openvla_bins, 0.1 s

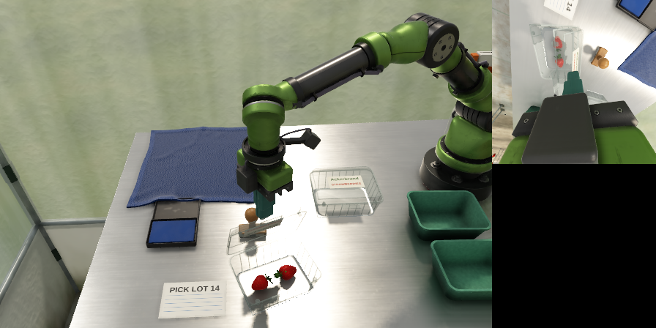R 34 84 710, 4 77 64, -57 -51 64, 0. Camera 684, -4 -77 -64

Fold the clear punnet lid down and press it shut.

132 139 124 128 128 128 1
